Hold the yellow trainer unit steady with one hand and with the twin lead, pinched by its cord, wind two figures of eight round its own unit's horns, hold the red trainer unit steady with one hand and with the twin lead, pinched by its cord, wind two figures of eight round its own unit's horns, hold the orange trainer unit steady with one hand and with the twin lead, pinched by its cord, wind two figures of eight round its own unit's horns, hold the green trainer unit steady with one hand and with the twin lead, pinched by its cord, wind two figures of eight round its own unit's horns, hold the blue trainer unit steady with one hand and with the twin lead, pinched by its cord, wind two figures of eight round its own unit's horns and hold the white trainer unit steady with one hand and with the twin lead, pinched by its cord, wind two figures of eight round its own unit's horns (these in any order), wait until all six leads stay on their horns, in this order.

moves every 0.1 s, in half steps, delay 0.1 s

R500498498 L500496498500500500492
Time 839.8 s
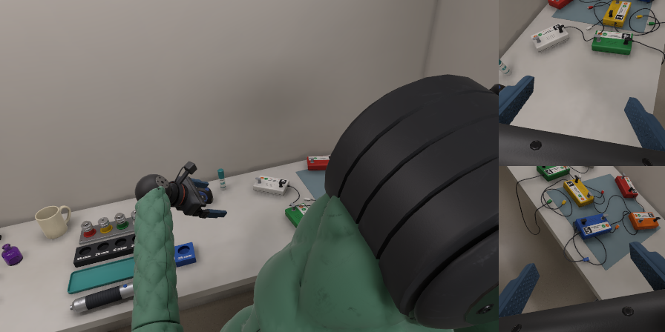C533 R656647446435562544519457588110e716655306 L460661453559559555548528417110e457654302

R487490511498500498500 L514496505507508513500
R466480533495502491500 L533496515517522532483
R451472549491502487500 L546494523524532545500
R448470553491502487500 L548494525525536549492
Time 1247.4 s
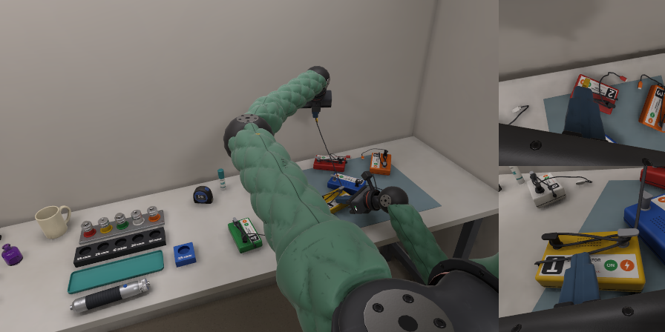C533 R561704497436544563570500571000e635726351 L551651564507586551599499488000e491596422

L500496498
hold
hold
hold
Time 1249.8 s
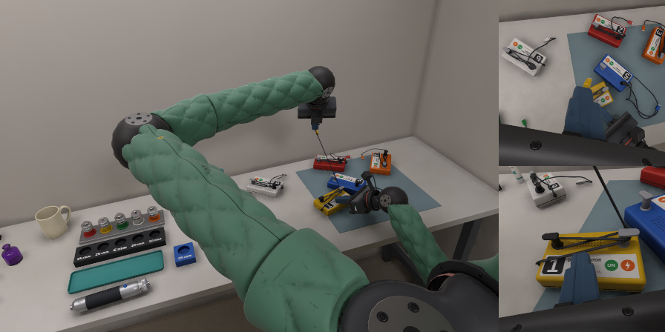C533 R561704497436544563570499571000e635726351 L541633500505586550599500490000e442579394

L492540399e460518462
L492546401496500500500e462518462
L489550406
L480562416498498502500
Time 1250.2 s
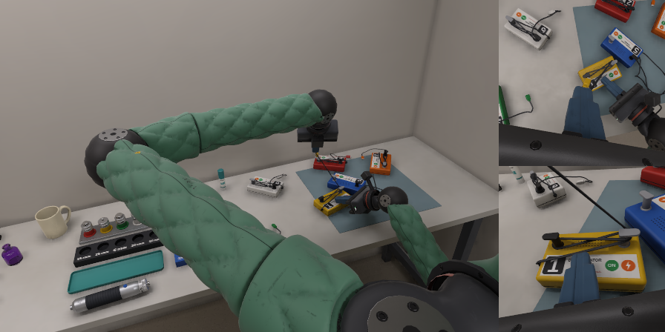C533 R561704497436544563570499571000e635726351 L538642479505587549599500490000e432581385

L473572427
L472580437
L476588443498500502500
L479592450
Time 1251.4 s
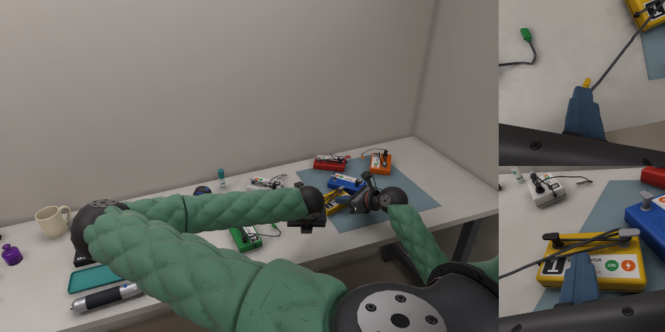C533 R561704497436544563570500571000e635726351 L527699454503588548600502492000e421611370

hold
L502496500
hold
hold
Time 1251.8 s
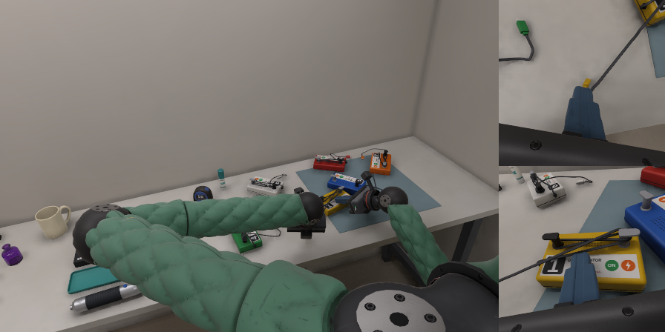C533 R561704497436544563570500571000e635726351 L527702454503588548600501492000e421614370

hold
L504498500
hold
hold
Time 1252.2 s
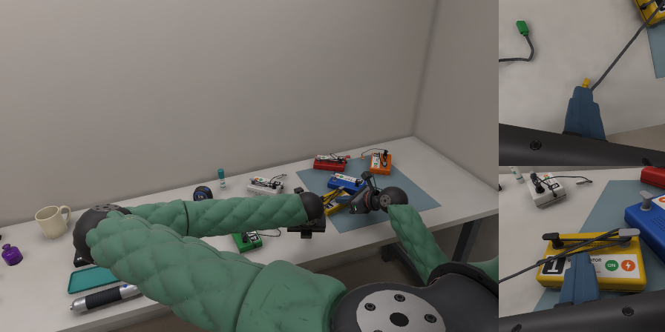C533 R561704497436544563570500571000e635726351 L527702454503588548600501492000e421614370

hold
hold
hold
L483494524
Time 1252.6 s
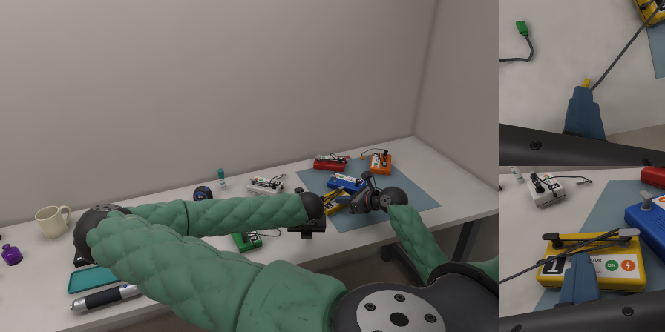C533 R561704497436544563570500571000e635726351 L527702454503588548600501492000e421614370

L460492552
L442488573
L438486580
L435486584
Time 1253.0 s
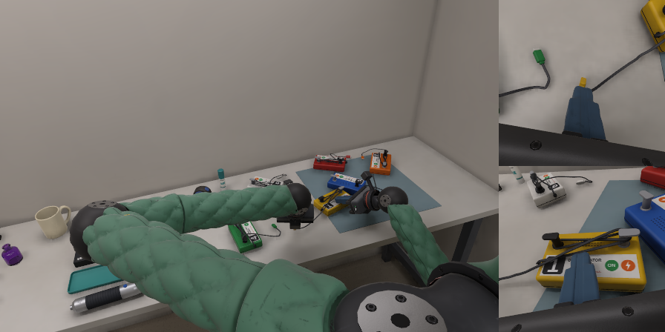C533 R561704497436544563570500571000e635726351 L518701466503588548600501492000e421612370

L435486588500500500500e507476515
L452482594
L473478604500500500500
L491476610
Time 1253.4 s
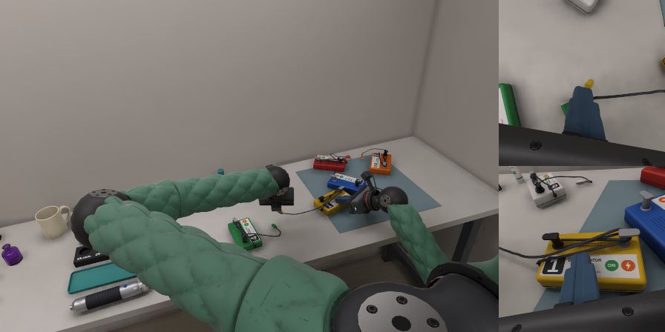C533 R561704497436544563570499571000e635726351 L507699483503588547600501492000e422607373

L495476610500500500500
L499476606
L506468601500500500500
L528448577e556484560
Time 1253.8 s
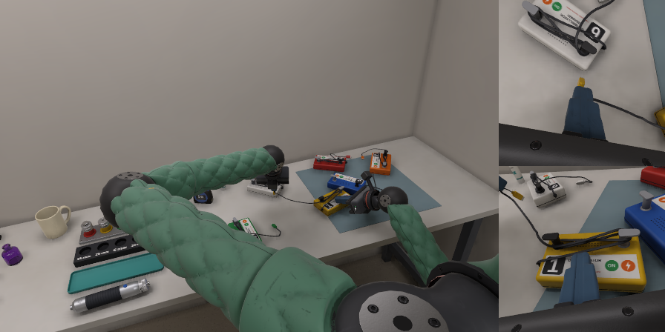C533 R561704497436544563570500571000e635726351 L505694509504588547600500491000e431606384

L553426554500500500500
L566412539
L565416533
L555430528
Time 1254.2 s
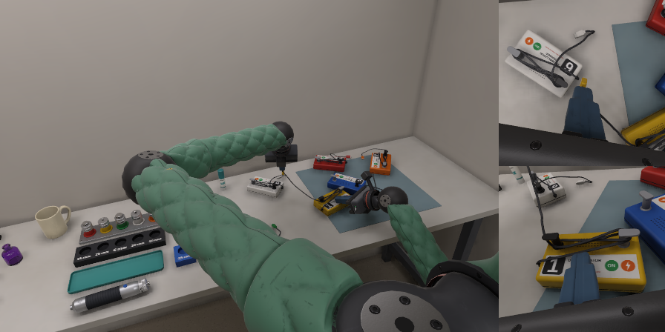C533 R561704497436544563570500571000e635726351 L516679520504589546600500491000e441600394

L544448521
L525468511
hold
hold
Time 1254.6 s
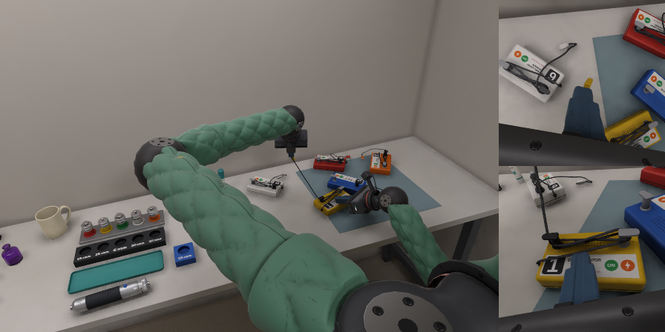C533 R561704497436544563570500571000e635726351 L523670524504589546600500491000e447595399

hold
hold
L504498500
hold
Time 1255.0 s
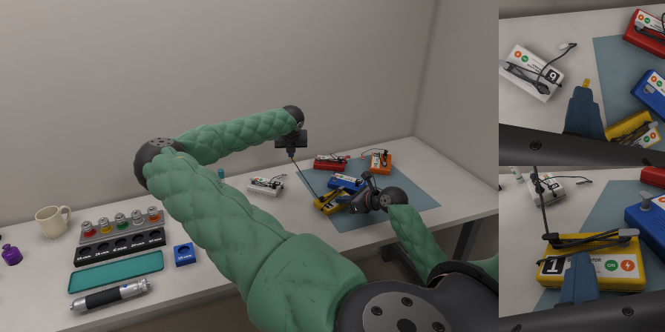C533 R561704497436544563570499571000e635726351 L523670524504588546600500491000e447595399

hold
hold
hold
hold
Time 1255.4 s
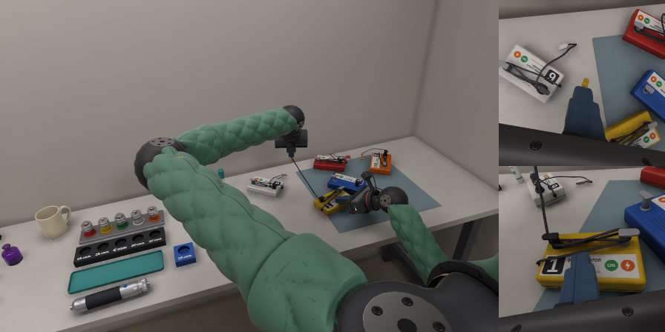C533 R561704497436544563570499571000e635726351 L523670524504588546600500491000e447595399

hold
hold
hold
hold
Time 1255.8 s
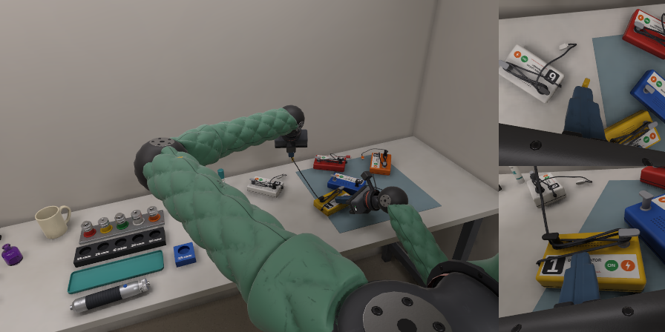C533 R561704497436544563570499571000e635726351 L523670524504588546600500491000e447595399

hold
hold
hold
hold
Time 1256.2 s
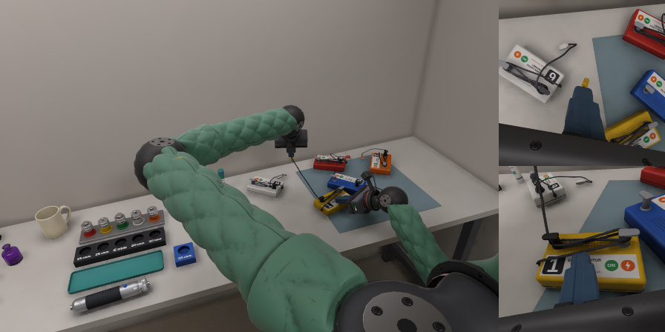C533 R561704497436544563570499571000e635726351 L523670524504588546600500491000e447595399

hold
hold
hold
hold
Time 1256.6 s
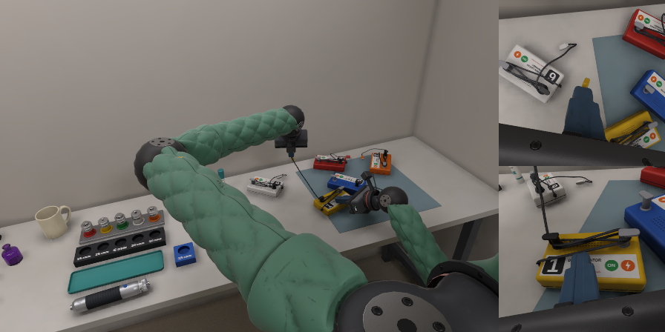C533 R561704497436544563570499571000e635726351 L523670524504588546600500491000e447595399

hold
hold
hold
hold
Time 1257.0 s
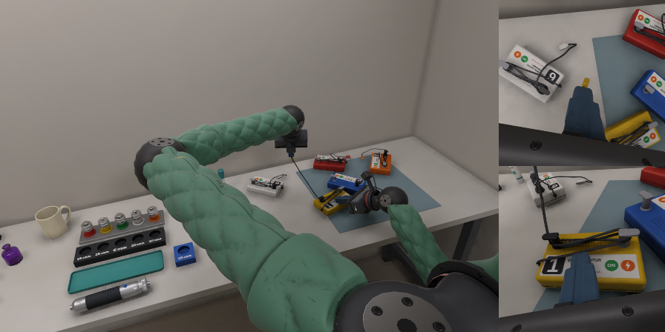C533 R561704497436544563570499571000e635726351 L523670524504588546600500491000e447595399

hold
hold
hold
hold
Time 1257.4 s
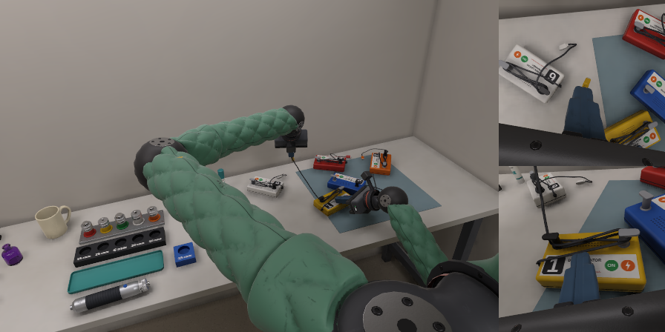C533 R561704497436544563570499571000e635726351 L523670524504588546600500491000e447595399

hold
hold
hold
hold
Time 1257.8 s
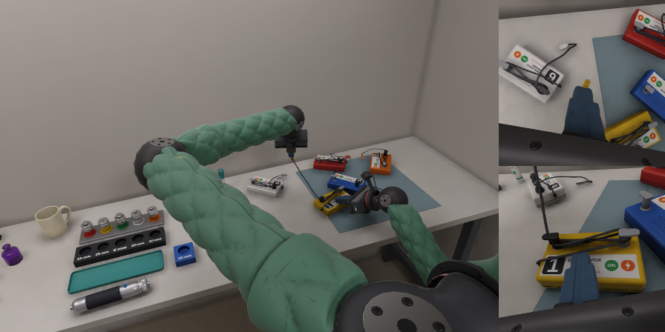C533 R561704497436544563570499571000e635726351 L523670524504588546600500491000e447595399

hold
hold
hold
hold
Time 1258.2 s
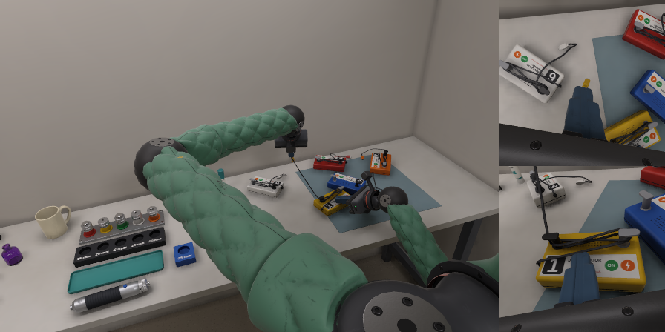C533 R561704497436544563570499571000e635726351 L523670524504588546600500491000e447595399

hold
hold
hold
hold
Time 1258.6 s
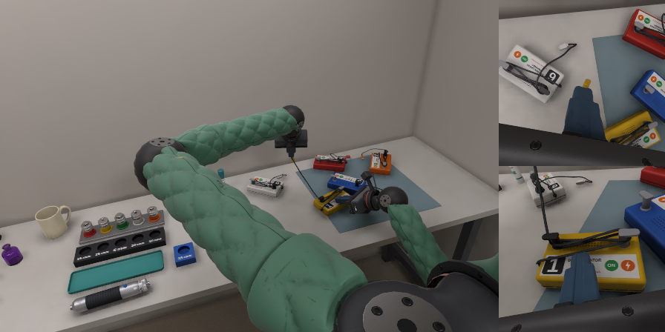C533 R561704497436544563570499571000e635726351 L523670524504588546600500491000e447595399

hold
hold
hold
hold
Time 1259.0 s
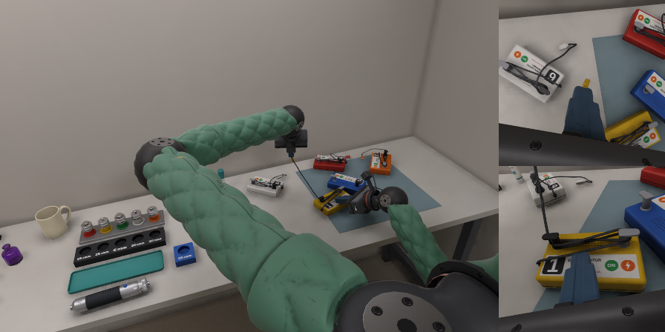C533 R561704497436544563570499571000e635726351 L523670524504588546600500491000e447595399

hold
hold
hold
hold
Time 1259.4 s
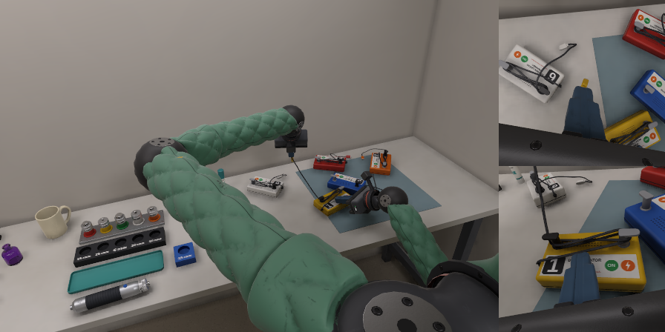C533 R561704497436544563570499571000e635726351 L523670524504588546600500491000e447595399

hold
hold
hold
hold
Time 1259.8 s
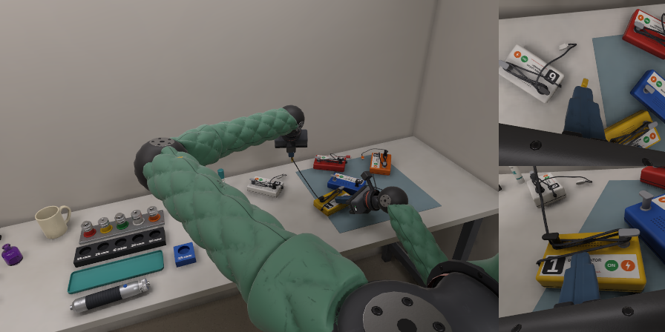C533 R561704497436544563570499571000e635726351 L523670524504588546600500491000e447595399

hold
hold
hold
hold
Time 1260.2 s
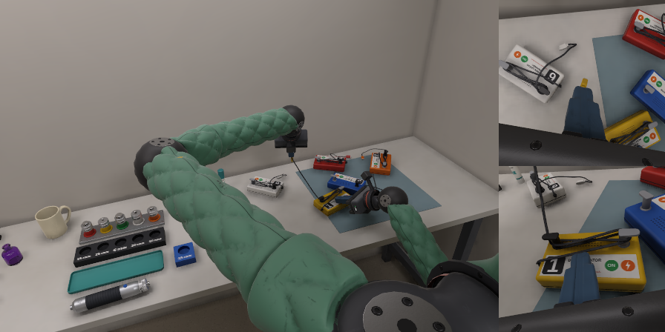C533 R561704497436544563570499571000e635726351 L523670524504588546600500491000e447595399

hold
hold
hold
hold
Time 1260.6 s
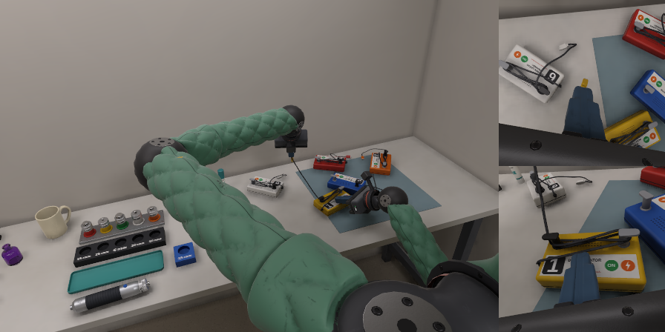C533 R561704497436544563570499571000e635726351 L523670524504588546600500491000e447595399

hold
hold
hold
hold
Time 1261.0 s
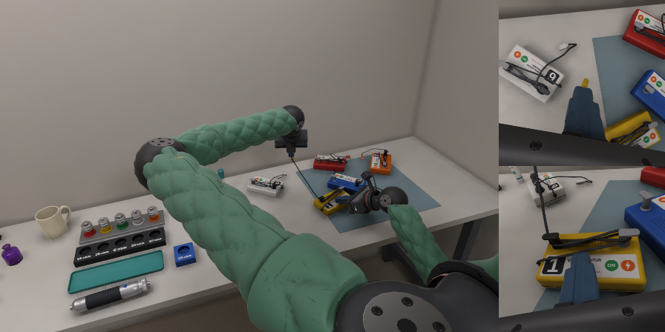C533 R561704497436544563570499571000e635726351 L523670524504588546600500491000e447595399

hold
hold
hold
hold
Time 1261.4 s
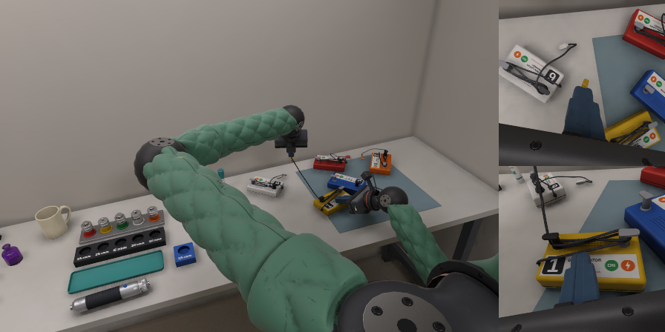C533 R561704497436544563570499571000e635726351 L523670524504588546600500491000e447595399

hold
hold
hold
hold
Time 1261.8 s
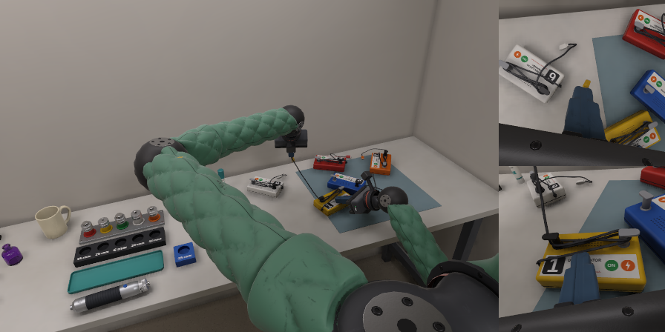C533 R561704497436544563570499571000e635726351 L523670524504588546600500491000e447595399

hold
hold
hold
hold
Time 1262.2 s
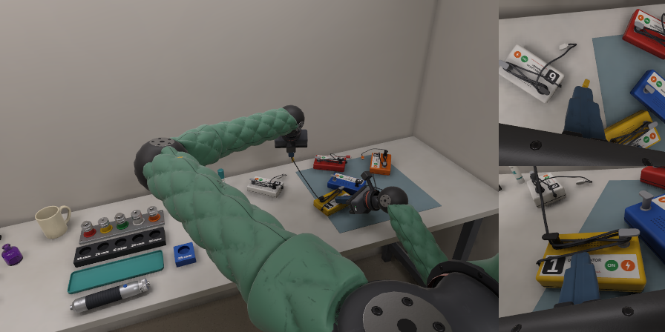C533 R561704497436544563570499571000e635726351 L523670524504588546600500491000e447595399

hold
hold
hold
hold
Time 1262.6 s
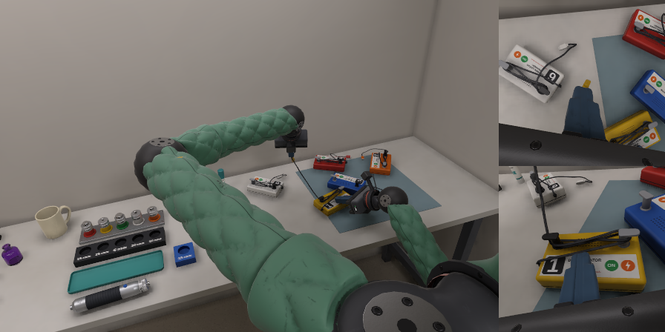C533 R561704497436544563570499571000e635726351 L523670524504588546600500491000e447595399

L525478489496500500500e515488514
L552458479494500499500
L577442474492500499500
L589442471490500499500
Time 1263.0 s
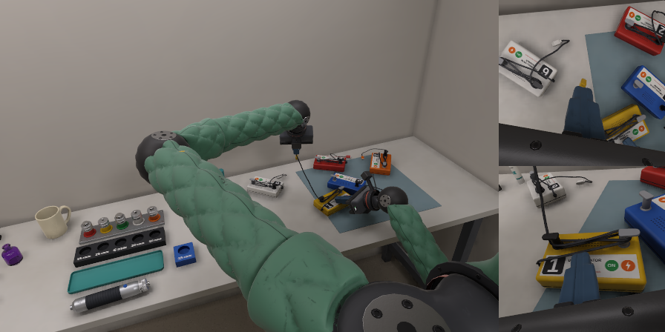C533 R561704497436544563570499571000e635726351 L528666522504589545600500491000e448592400

L601458476490500499500
L606482487490500499500e564496543
L611498491490500497500e577500550
L609510491490500499500
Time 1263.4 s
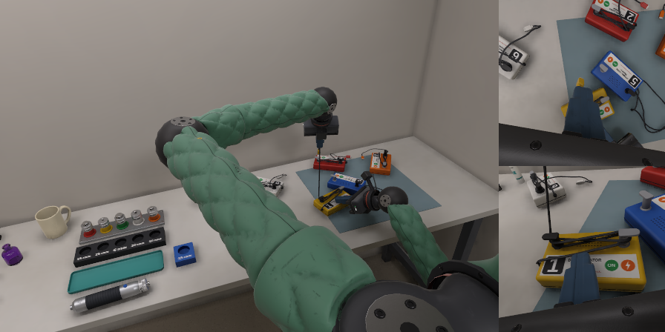C533 R561704497436544563570500571000e635726351 L551658517505593537600498491000e458588407

L606528485490500499500
L601540480490500499500
L587556473484500498500
L578568466478498498500e573548534
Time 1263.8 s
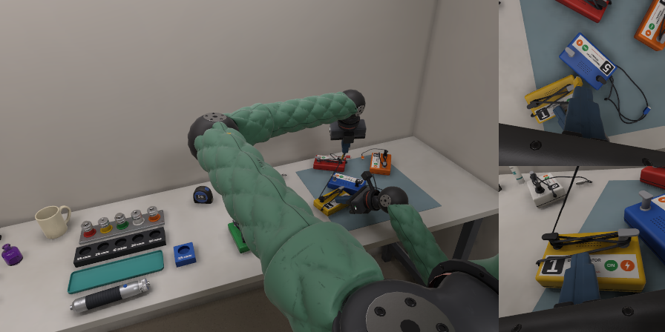C533 R561704497436544563570500571000e635726351 L572665514506595530600496492000e473591415

L566580461470498499500e573554530
R500512496 L554584459466498501500e570562523
R509492487 L542580462470498499500e560562518
R521468476e483500492 L534578463476498500500
